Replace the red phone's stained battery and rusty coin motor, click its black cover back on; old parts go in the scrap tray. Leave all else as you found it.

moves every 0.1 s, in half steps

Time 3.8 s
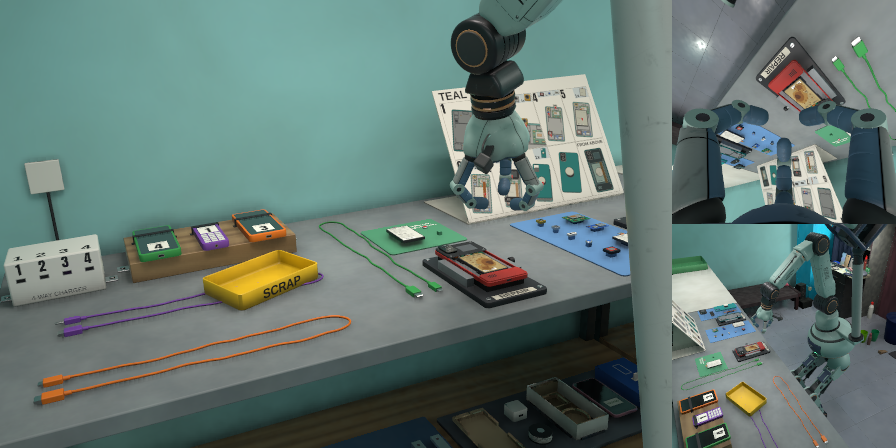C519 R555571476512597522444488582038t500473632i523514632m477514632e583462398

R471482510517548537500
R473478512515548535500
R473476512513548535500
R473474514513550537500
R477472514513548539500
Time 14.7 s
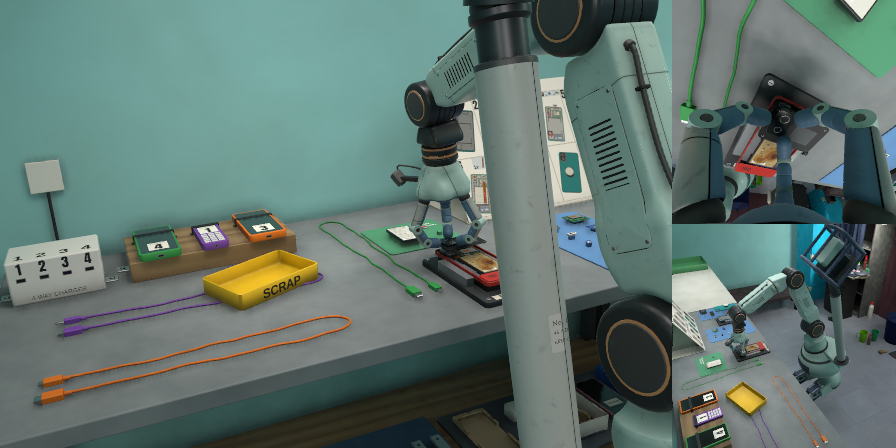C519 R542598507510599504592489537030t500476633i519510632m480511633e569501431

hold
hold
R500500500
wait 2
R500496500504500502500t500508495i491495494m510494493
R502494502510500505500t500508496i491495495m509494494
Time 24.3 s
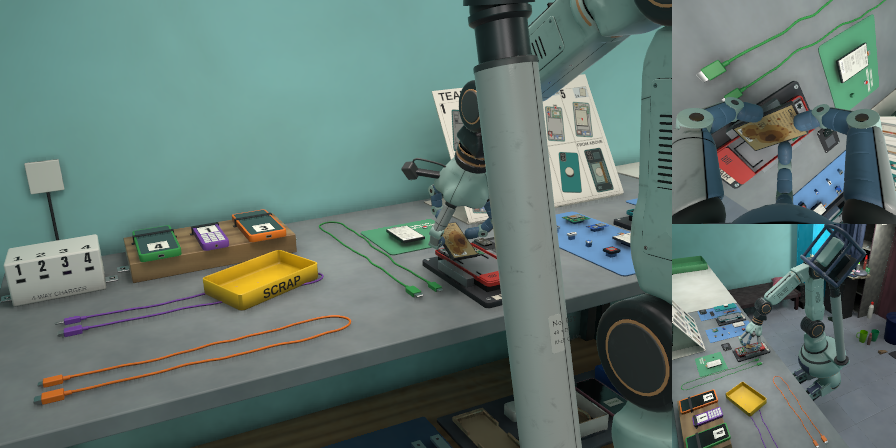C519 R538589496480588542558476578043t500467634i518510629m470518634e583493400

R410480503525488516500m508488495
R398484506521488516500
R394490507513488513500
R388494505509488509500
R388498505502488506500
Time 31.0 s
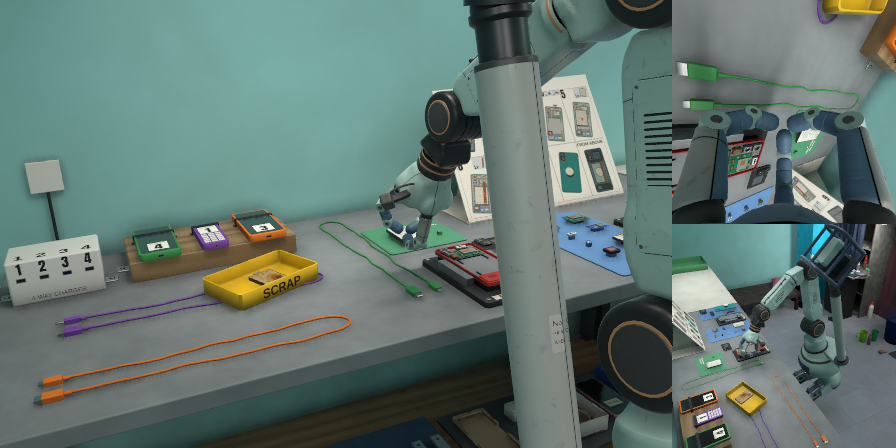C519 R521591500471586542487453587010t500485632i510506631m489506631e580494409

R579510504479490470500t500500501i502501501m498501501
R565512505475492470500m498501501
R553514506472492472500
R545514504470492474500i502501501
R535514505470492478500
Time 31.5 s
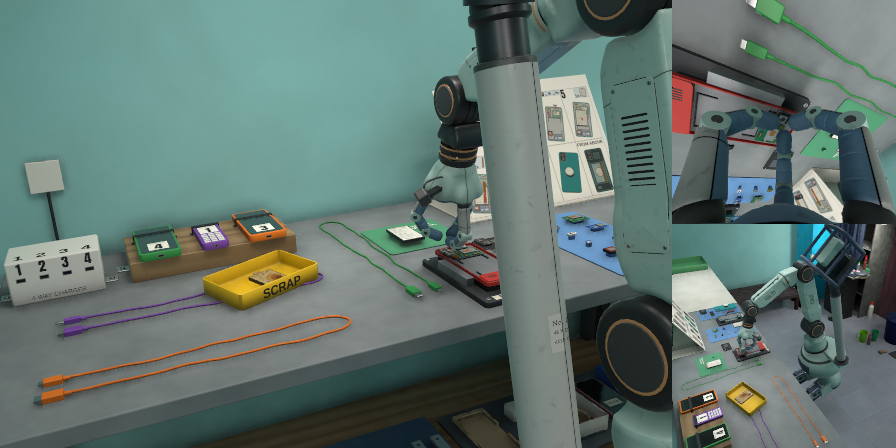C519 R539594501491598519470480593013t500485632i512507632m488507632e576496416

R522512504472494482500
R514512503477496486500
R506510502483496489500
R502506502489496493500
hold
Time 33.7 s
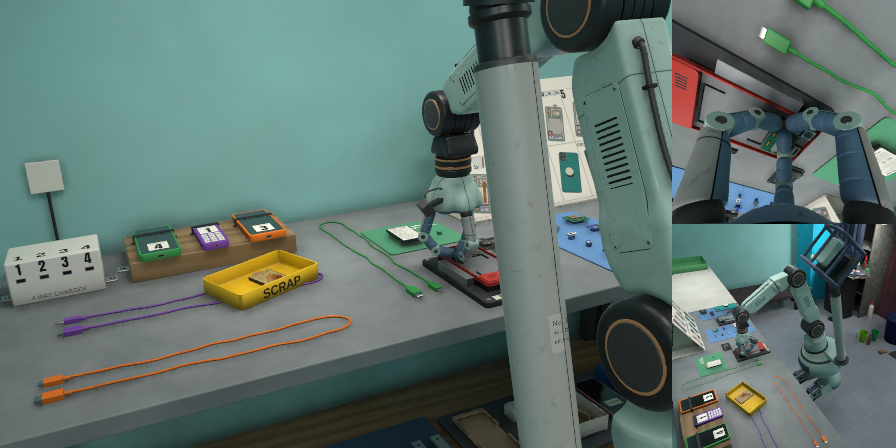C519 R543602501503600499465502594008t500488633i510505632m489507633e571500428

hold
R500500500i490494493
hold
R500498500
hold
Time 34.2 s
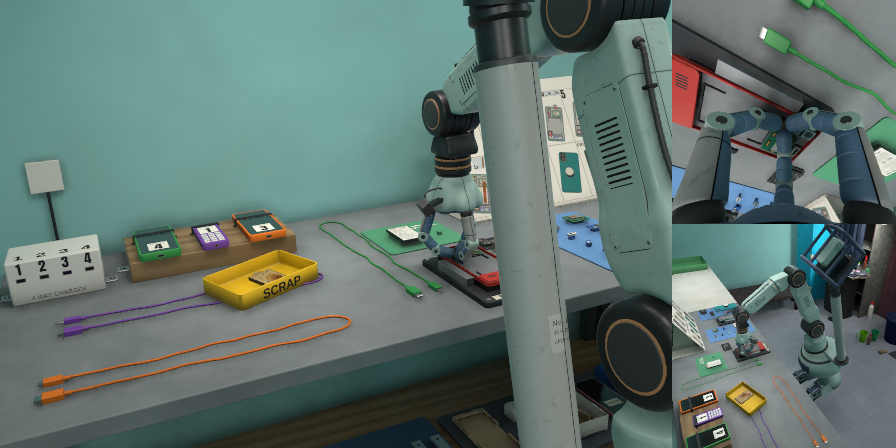C519 R543602501503600499465502593008t500489633i510505632m489507633e571500428

hold
R500496500
hold
R500494500
R500490500
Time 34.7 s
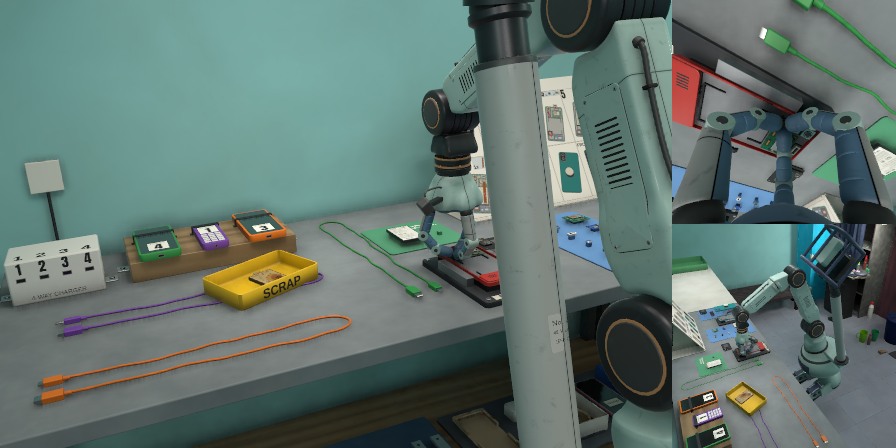C519 R543601501503600499465502593006t500489633i509505632m490506633e571500428

R502488500
R500490500t500506496i493497496m507496495
R500488500
R500488500
R500492500
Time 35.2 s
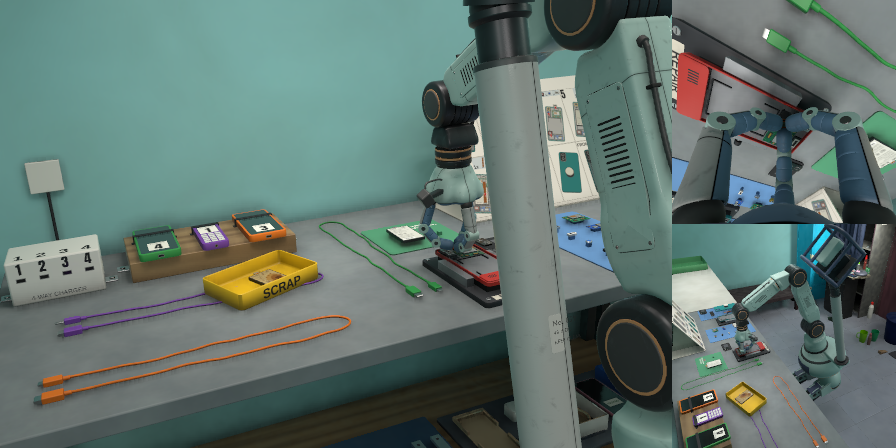C519 R544599501503600499465502594006t500489633i509505632m490506633e571499427

hold
hold
R498498498504500502500
R496496498510498505500t500504497i495497497m505497496
R490492497517496509500i496497497
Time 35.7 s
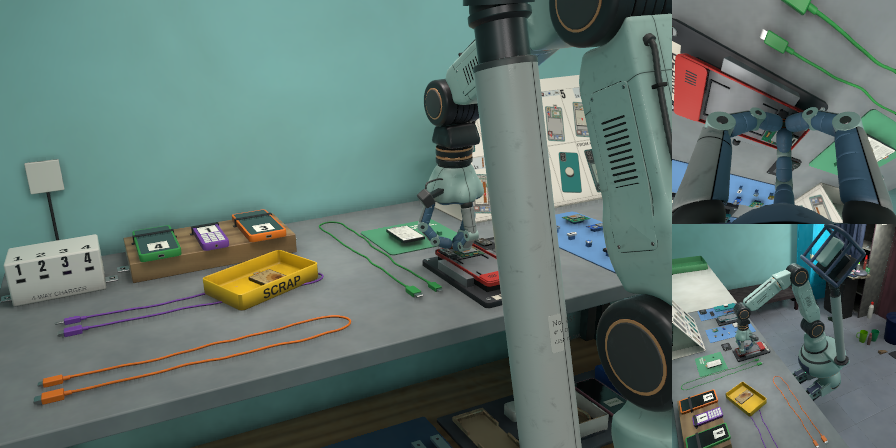C519 R543598501500600504464496593006t500489633i509505632m490506633e572499425

R482492495523496510500t500503497i497498497m504497497
R471492494529496514500m503498497
R461490493531494515500i497498498
R449488492532492517500t500503498m503498498
R439488493530492520500
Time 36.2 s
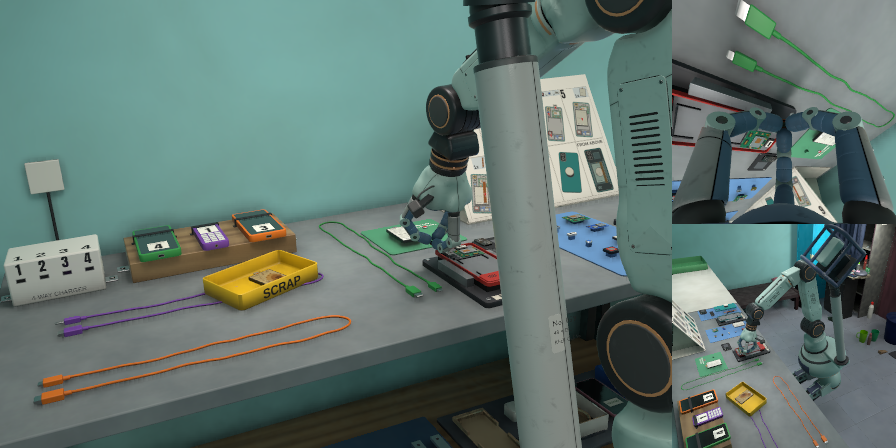C519 R532595500486594531461466586006t500489632i510505632m490506632e577495413

R423488492528490522500
R411490493526488522500
R405492492520488520500i496498497m504498497
R397494492513488517500
R395498493505488514500
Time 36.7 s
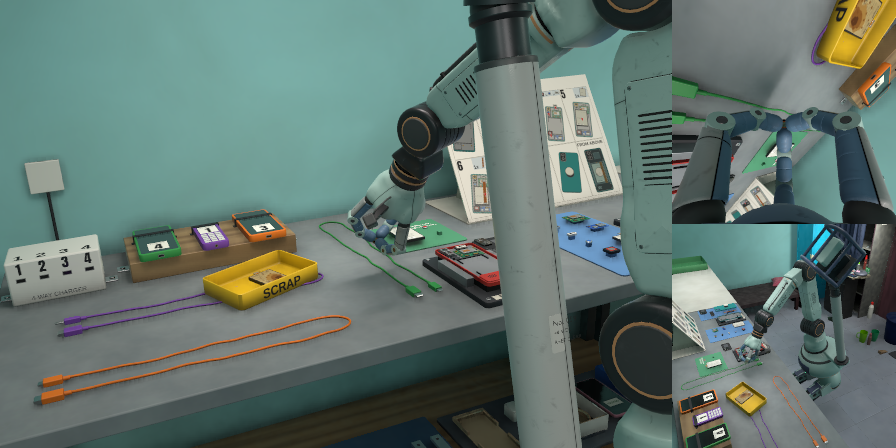C519 R506592498467583544461445574006t500489632i510505632m490506633e578495413

R393500493501488510500
R395502493496488504500
R393504493492488499500
R393508495487488493500
R393510495485488489500
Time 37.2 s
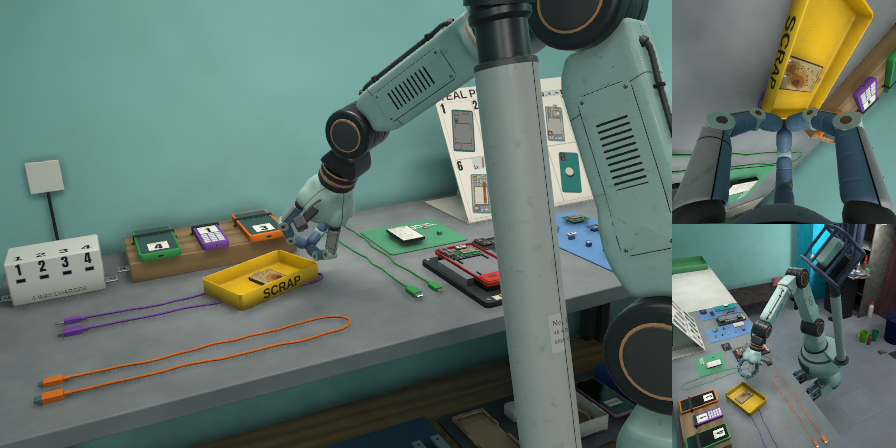C519 R477593496463586535452451573006t500489632i510505632m490506633e565500425

R395514495483488483500
R399516494480488480500m503498498
R409520497480488476500
R422522498480490474500t500502499i497498498
R448528498484492479500
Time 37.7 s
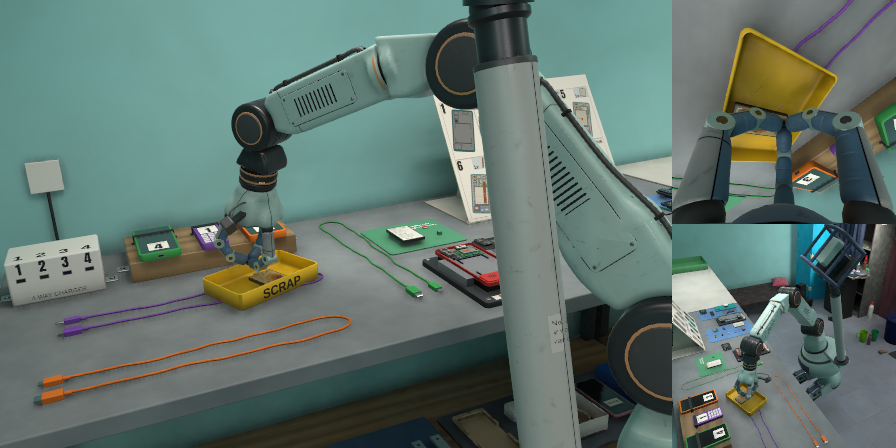C519 R453599494481597515437477574006t500489632i510505632m490506633e540516438

R470534498487494485500
R488534501493496493500m503499499
R496532502
R500518500
hold
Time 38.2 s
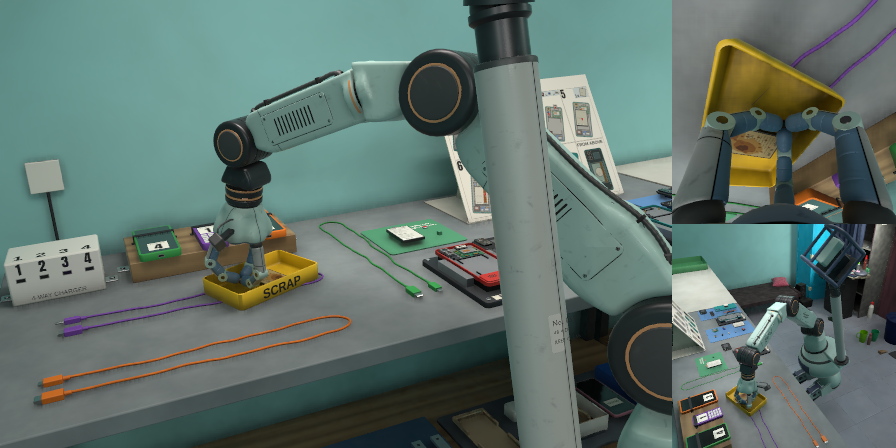C519 R451606494486598510434483573006t500489632i510505632m490506633e532524442

hold
hold
Rt500501500i499499499m501499499
R500496500t500499500i499500500m501500500
R500490500t500498500i502501500m498501500
R502484500t500495500i504502500m496502500
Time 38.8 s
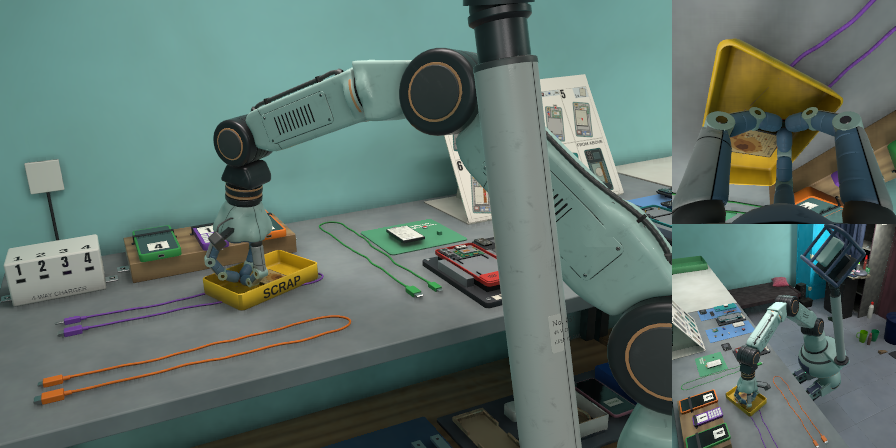C519 R451605494486598510434483573007t500488633i510505632m490506633e532524442

R502472502502502502500i504502500
R504460504504504506500
R519464512509506513500
R536476523516508521500i501501501
R555480536520512526500
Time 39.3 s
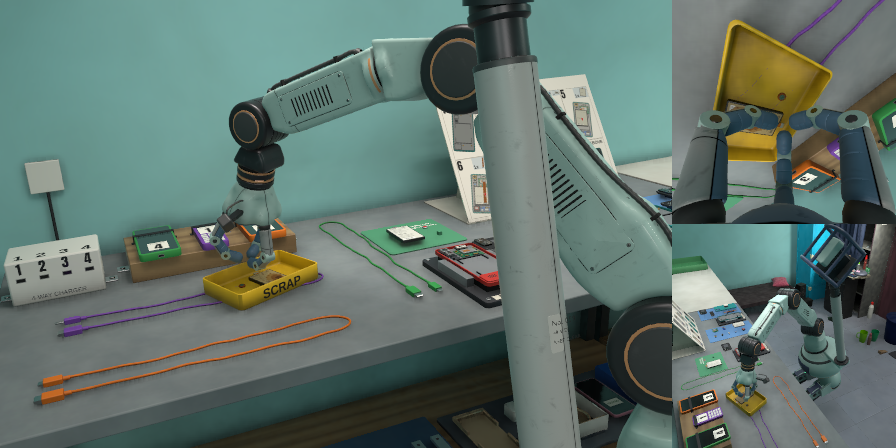C519 R455597497477596518440471575015t500484633i513507632m486508633e540516439

R566482543520512526500m500500499
R576484552520514524500
R581488558520514520500
R585490559519514516500
R585492561517514511500
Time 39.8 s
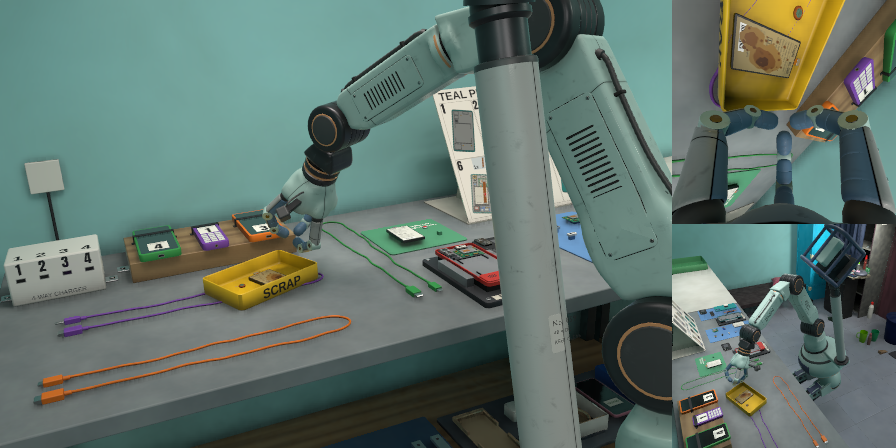C519 R475593512461584539458446573016t500484633i514508633m486508632e558505433

R583494561513514507500
R581498562510514503500
R583500561506514500500
R583500563504514498500
R581502562500516494500
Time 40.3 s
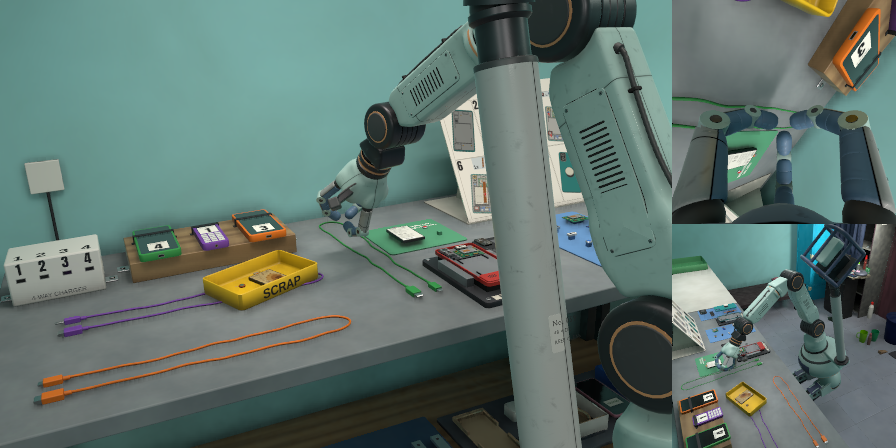C519 R498592529464579550469439573016t500484633i514508633m486508632e564503433

R583506563493516491500
R581508564489514489500
R581512564483514487500
R577514562477514486500
R573516560473514484500
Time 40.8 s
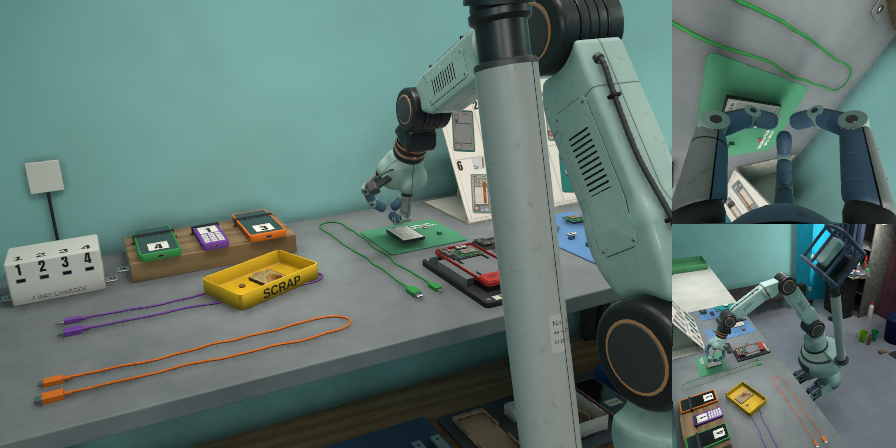C519 R521595546479588543474453584016t500484633i514508633m486508632e565508443

R562518551471514484500
R554518546471512486500
R545518540469510486500
R537518533467508487500
R526518524471508490500
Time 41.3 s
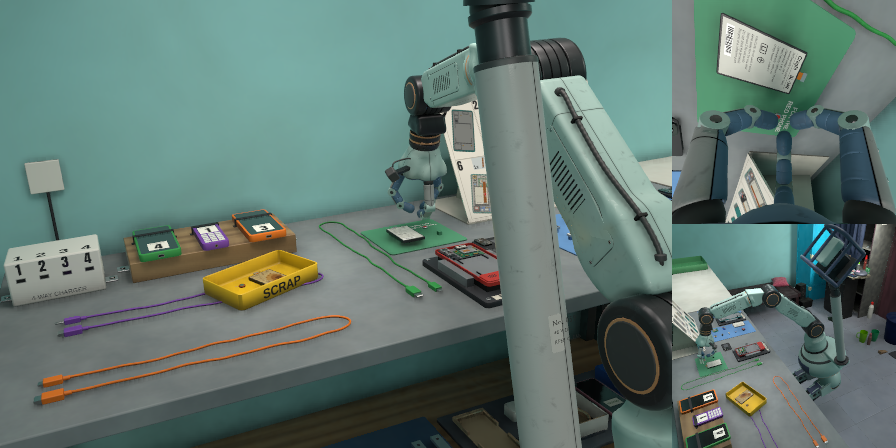C519 R535600557495599516479483596016t500484633i514508633m486508632e562526464

R519516516475508492500
R511512511481506493500
R504510506486502495500
hold
R500502500
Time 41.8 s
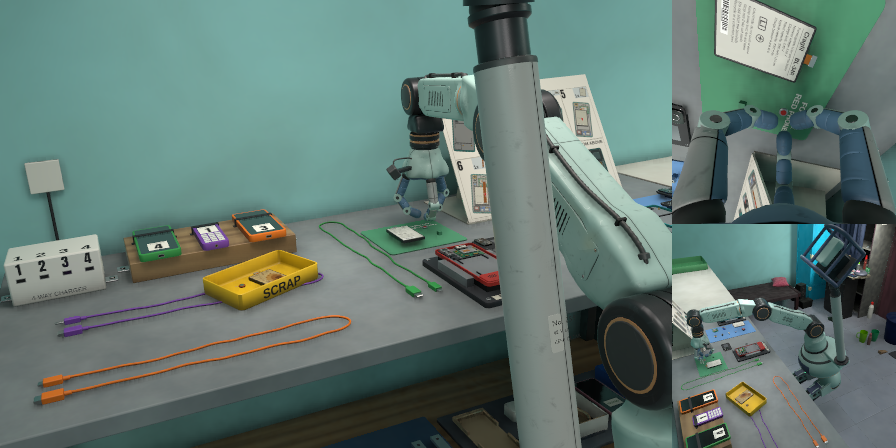C519 R538604559500600500482500598016t500484633i514508633m486508632e561542475

hold
hold
R498510500500502500500
R498518498
R498522498
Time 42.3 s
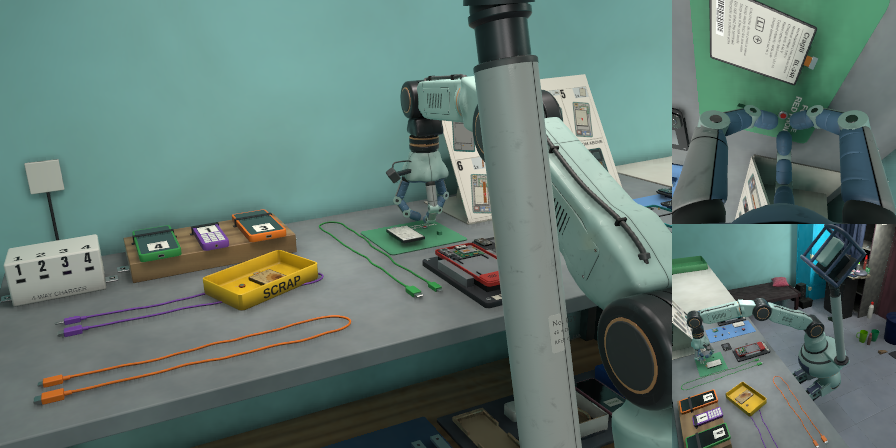C519 R538606559500600500483500599016t500484633i514508633m486508632e561542475

R500518498
R500516498
R500512500
hold
hold
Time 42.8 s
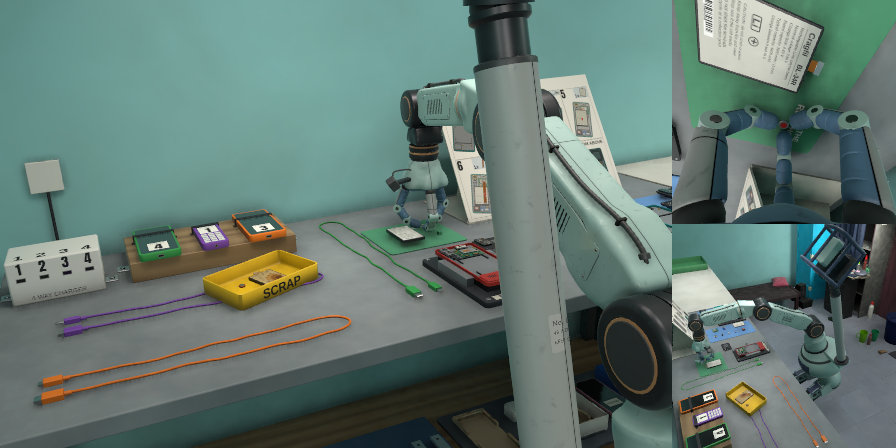C519 R538609559500600500483500599016t500484633i514508633m486508632e561542475

hold
Rt500505500i495498500m504498500
hold
Rt500505500i495497500m504497500
Rt500505500i496497500m504497500
Rt500501499i499499499m501499499
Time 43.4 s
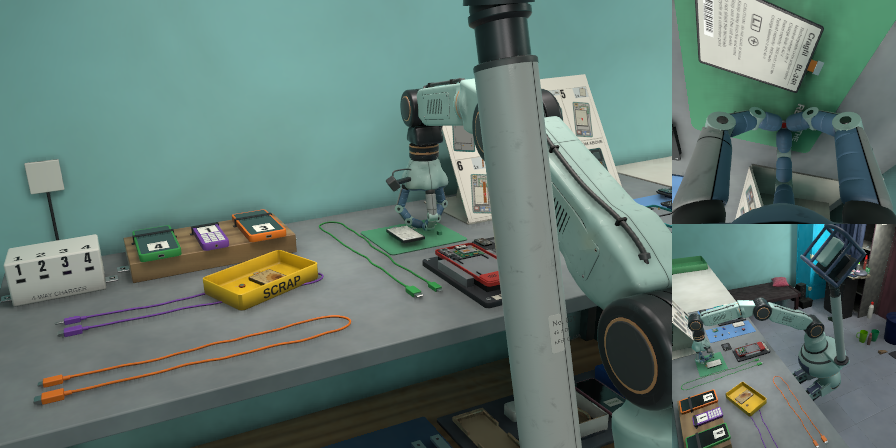C519 R538609559500600500483500599007t500489633i510506634m490506633e561541475

Rt500502497i496497496m504498496
R500502500t500502497i495497495m504497496
R500498500i496498497m504498497
R500494500
R500488500
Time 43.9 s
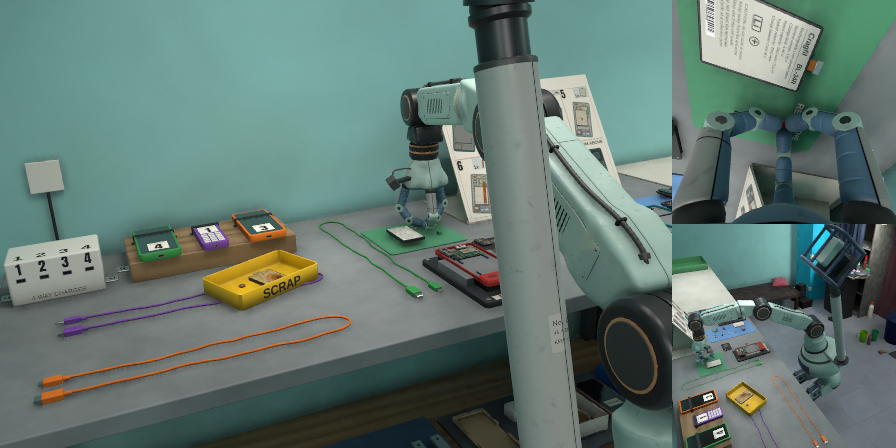C519 R538608559500600500483500599006t500489632i509505632m490506632e561541474

R500484500
R500480500
R500484500
hold
hold
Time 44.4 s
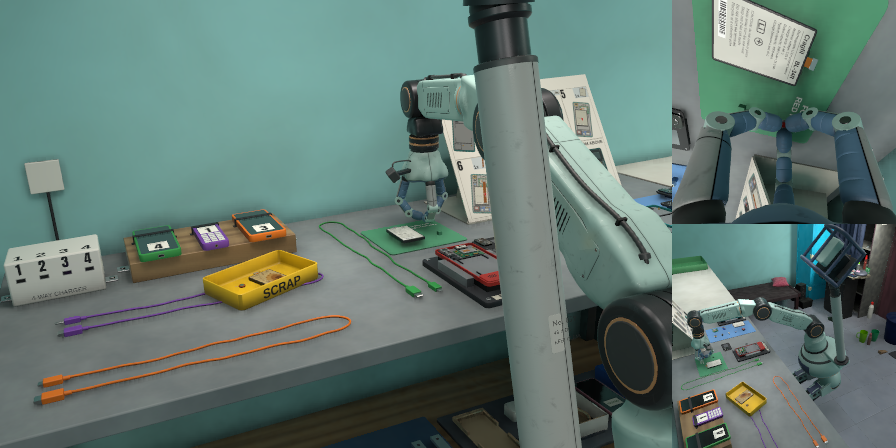C519 R538605559500600500483500599006t500489632i509506632m490506632e561541474

hold
R500496498504500502500
R500490496510500503500
R501484490518498505500
R503482484525498506500
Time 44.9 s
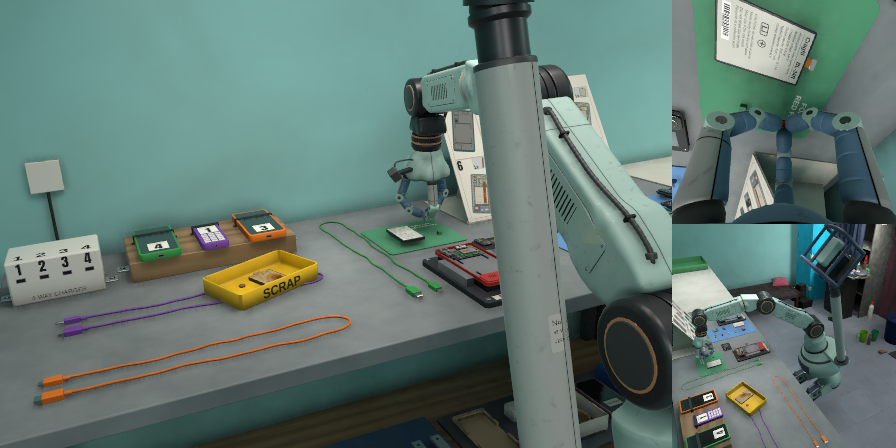C519 R538602558497599510482490598006t500489632i509506632m490506632e562533469

R504480476529498508500
R503480468533496509500
R505478459535496509500
R506478451535496509500
R507480441535496509500
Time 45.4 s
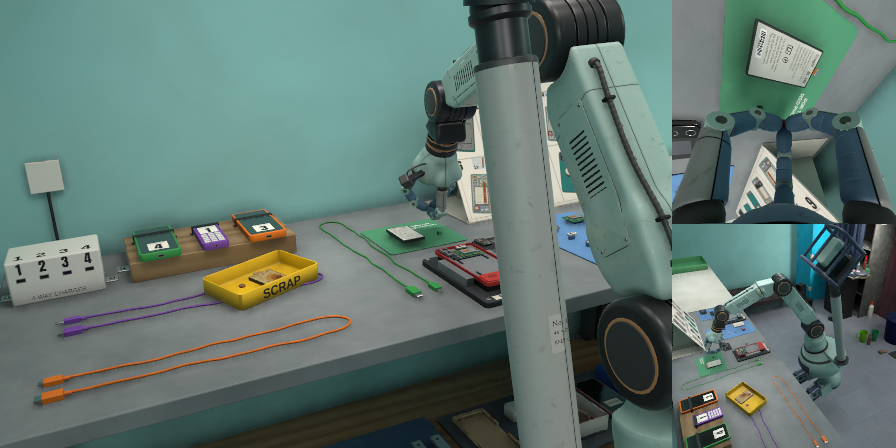C519 R539596548488591540482458589006t500489632i509506632m490506632e567510446

R506482429533496509500
R509484411527494508500
R510490399518492505500
R510496397502492498500
R510504399485494493500
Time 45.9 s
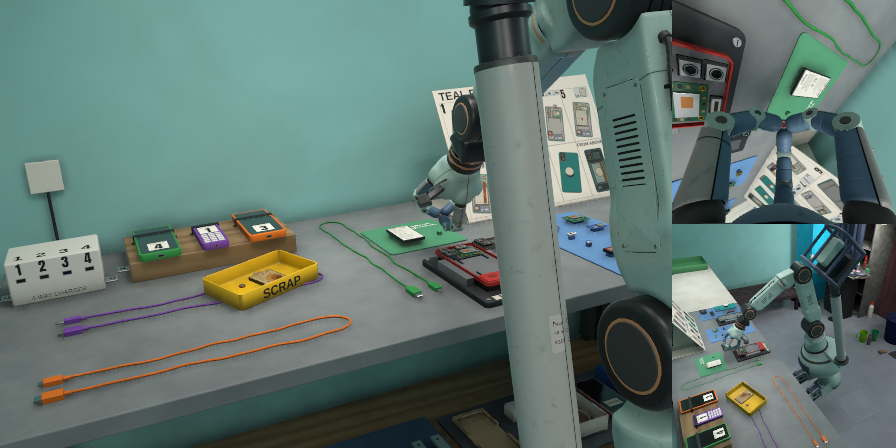C519 R541592523482583553478444580006t500489632i509506632m490506632e575497420

R509510413473494490500
R506512429467494489500
R503514444465496487500
R502516456463496487500
R501514466463496487500
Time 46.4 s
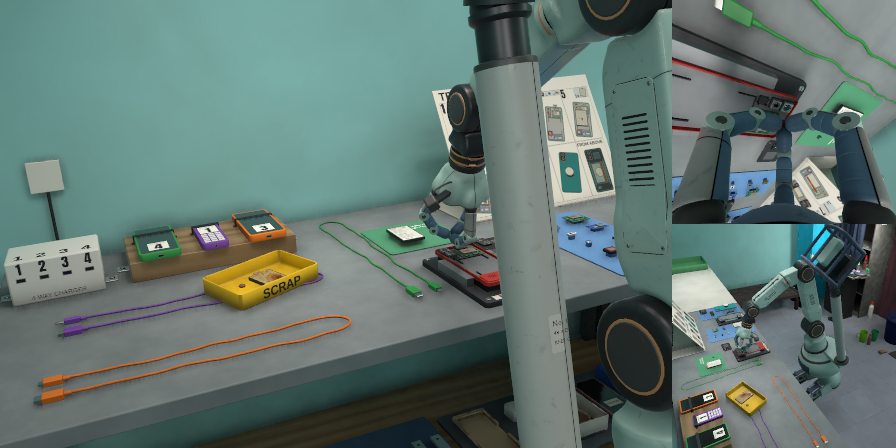C519 R543596506490596526470472591006t500489632i509506632m490506632e576495415

R502514474463496487500
R501512482467498487500
R501510486471498488500
R501508492479498492500
R500506498488498495500
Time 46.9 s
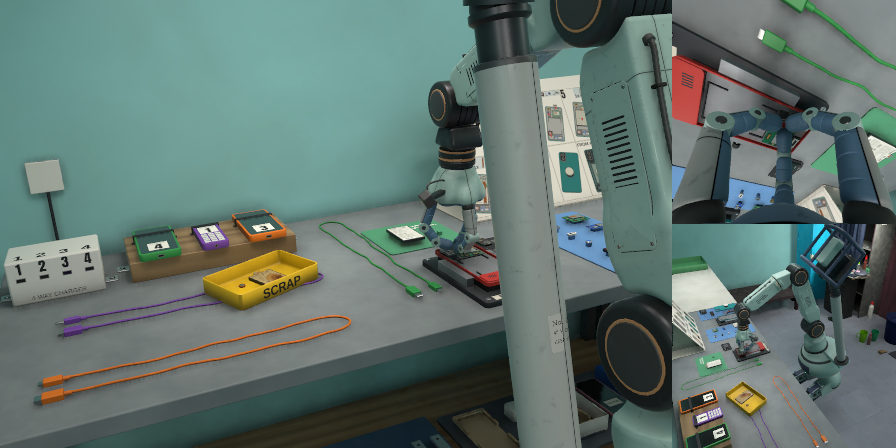C519 R543599501499600502466498594006t500489632i509506632m490506632e572499425

R500504500494500497500
hold
R500500500498500500500
hold
hold
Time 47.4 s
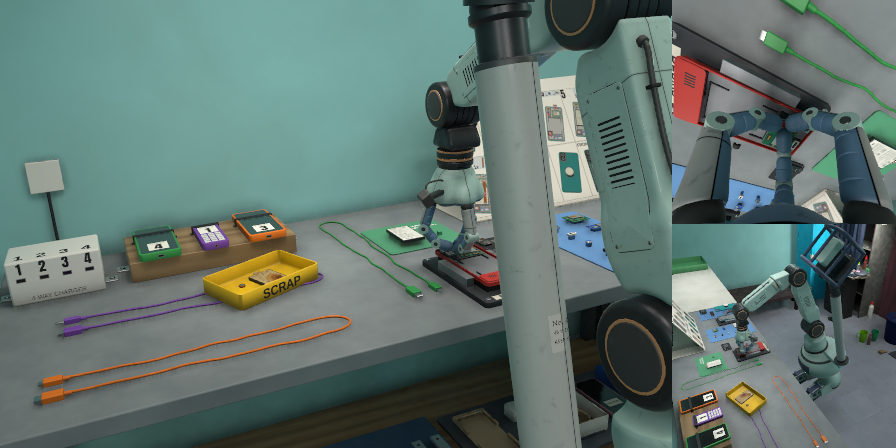C519 R543599501500600499466501594006t500489632i509506632m490506632e571499427

R500508500i497498498m504497497
R500514500502500502500
R500514500
R500510500
R500506500
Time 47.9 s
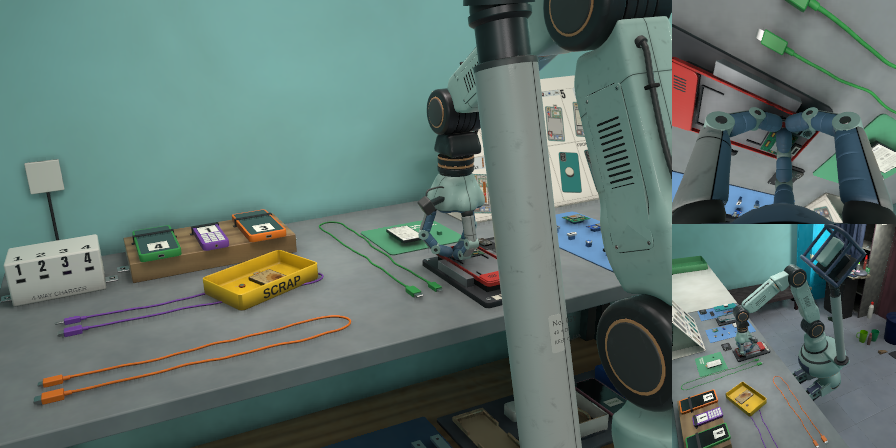C519 R543602501499600500466500594006t500489632i509505632m490506632e571500428

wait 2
Rt500501499i498499499m502498498
Rt500499500i499500500m501500500
Rt500498500i502501500m498501500
Rt500497500
Rt500498500
Ri502501500
Rm499501500
R500498500
R500496500
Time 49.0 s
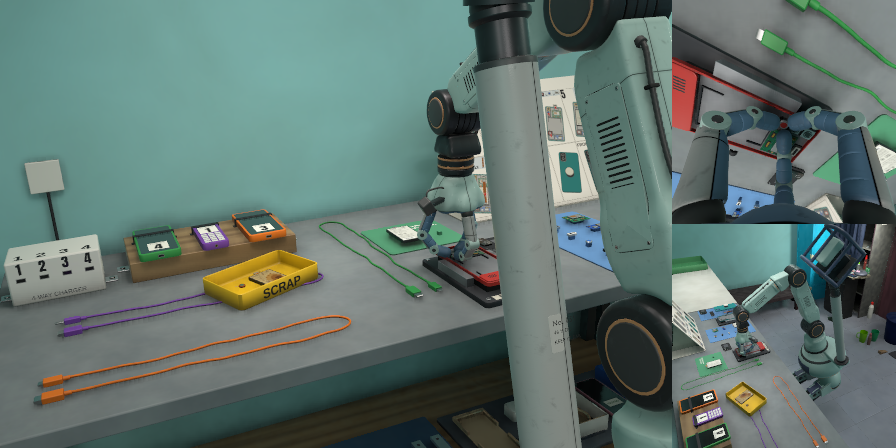C519 R543602501499600500466500594012t500486632i512507632m488507632e571500428

R500494500
R500490500
R500490500
R500492500
R500496500
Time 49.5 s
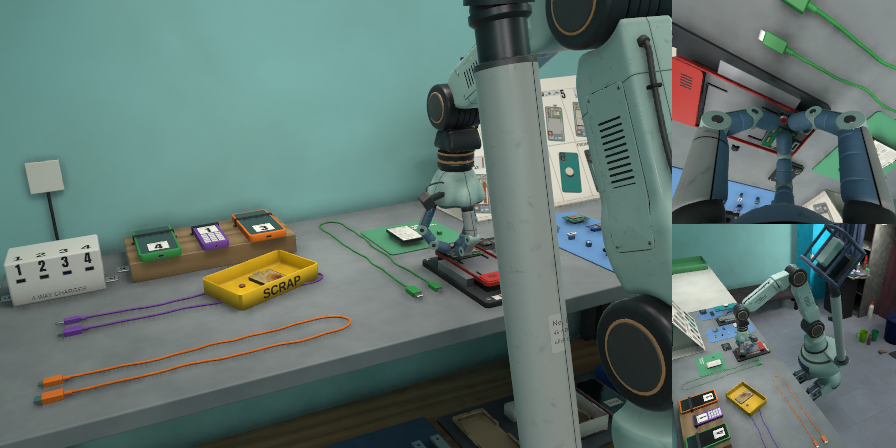C519 R543600501499600500466500594012t500486632i512507632m488507632e572499427

hold
hold
R500502500t500505500i496498500m504498500
R500504500
R502504500500500498500i496498500m504498500
R502504500t500504500i496497500m504497500
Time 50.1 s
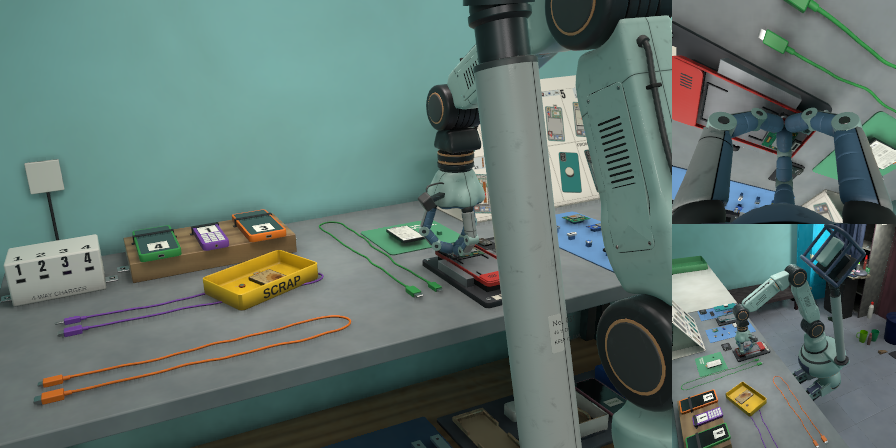C519 R543600501500600500466500594003t500491632i508505632m491505632e572499427

R500504500t500504500i496497500m504497500
R500506500t500504500i496497500m504497500
R500508500t500501500i498499499m502499499
R500510500t500503498i496498497m504498497
R500512500
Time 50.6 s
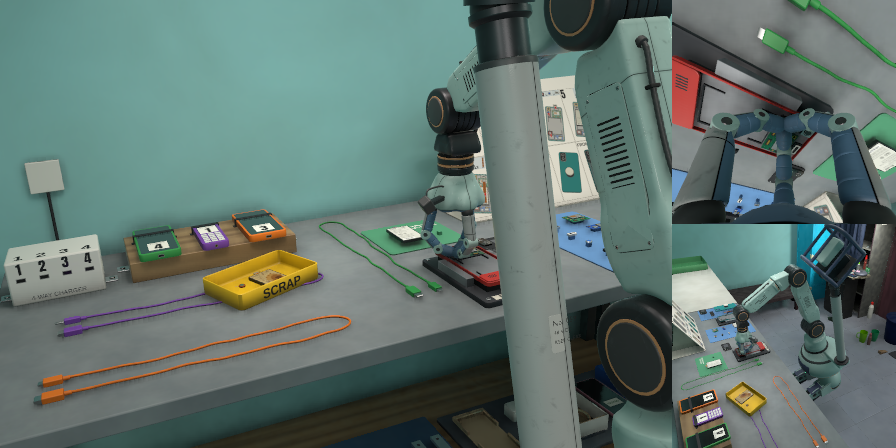C519 R543602501500600500466500594000t500493633i507504633m493504633e571500428

R500514500
R500516500
R500518500
R500520500
R500524500
hold
Ri496498499
R500514498
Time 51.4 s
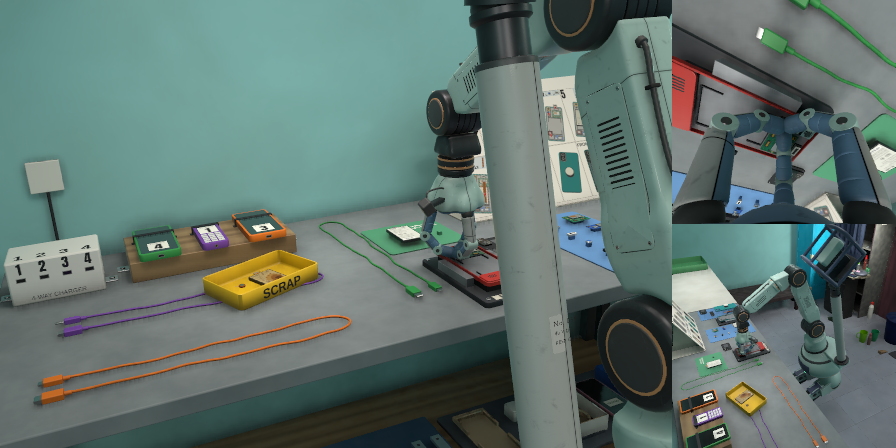C519 R543602501500600501466499594000t500493631i507504631m493504631e571500428

R500504498
R500494498
R500484498
R500478500
R500480500
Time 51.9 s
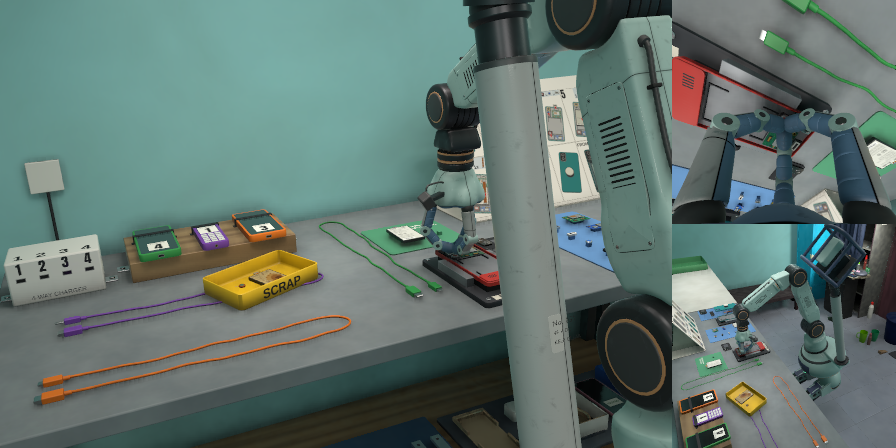C519 R543599501500600500466500594000t500493632i507504633m493504633e572499426

R500488500
hold
hold
R500498500504502502500
R500498502510506505500t500498500i500500499m500500499
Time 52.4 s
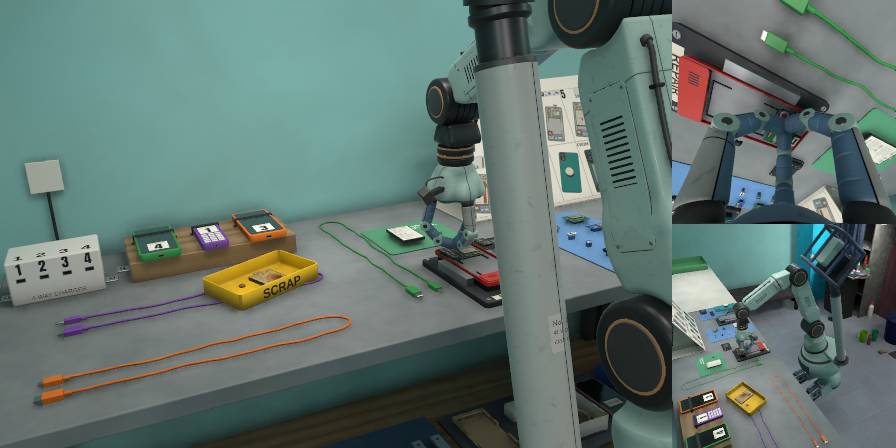C519 R543598501500600501467499594000t500493632i507504633m493504633e572499425

R498496504517510509500t500486504i511506503m489506503
R497496508521512510500t500476504i521512504m479512504
R495494514525516512500t500475504i522513504m478512504
R492494521529518516500t500484501
R488494527528518518500
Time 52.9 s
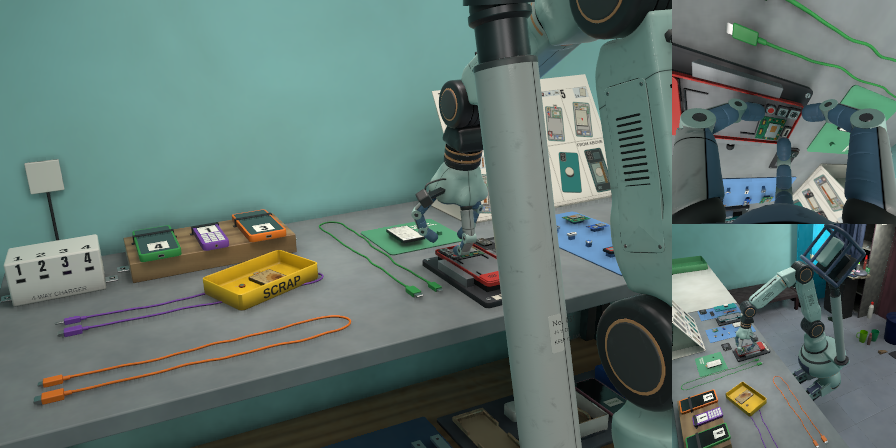C519 R542596505491597523480476595050t500466637i528516637m472516637e575496417

R488492531526520518500t500498500
R485494539524522520500t500500499
R482494546522524520500t500501499
R478496554516526521500t500500501
R475498560510528521500t500499501
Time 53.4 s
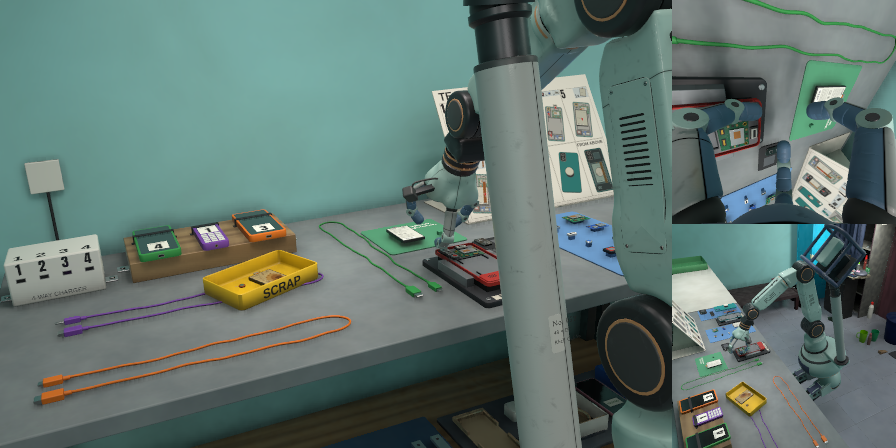C519 R538594515482588543504457590055t500465636i531518637m469517637e575496417

R473502566502532520500
R471504569493532517500
R473508566485530513500
R475510562479528510500
R478510556476528504500
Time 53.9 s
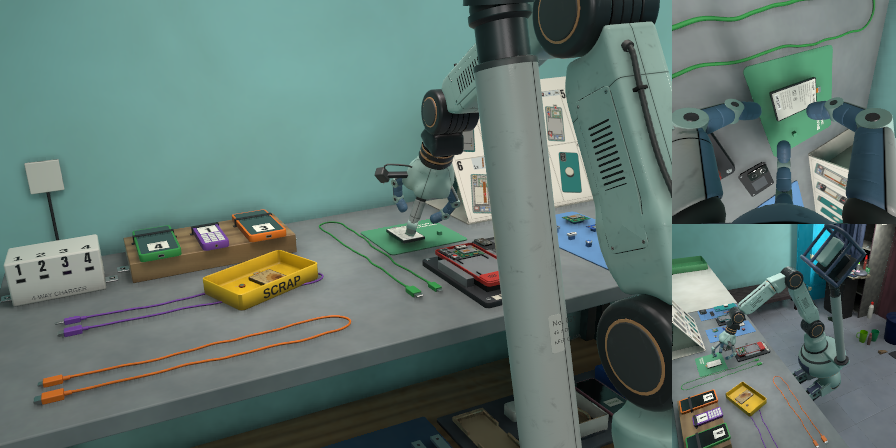C519 R530596535482589542539468586056t500464637i531518637m469518637e569503434

R480508550474526500500
R481510544474524498500
R483510540472522496500
R486510531473520494500
R490510523477518494500
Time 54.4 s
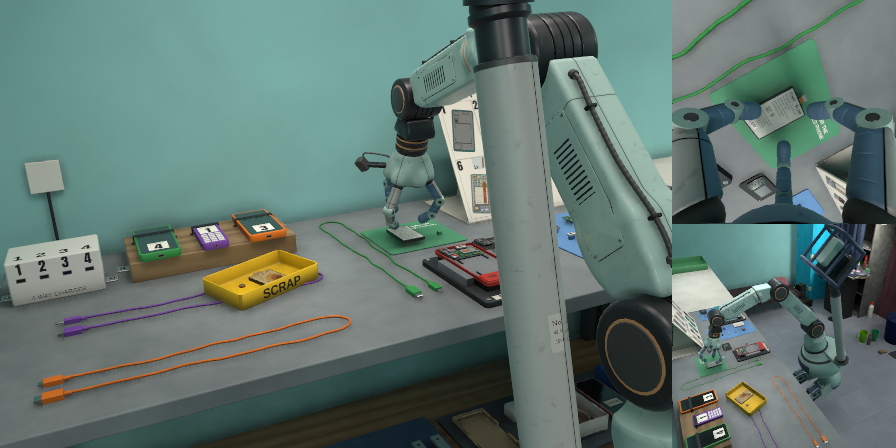C519 R525599545492598520557488581056t500464637i531518637m469518637e561516453

R495508514484514495500
R497508506488510497500
hold
R500502500
hold
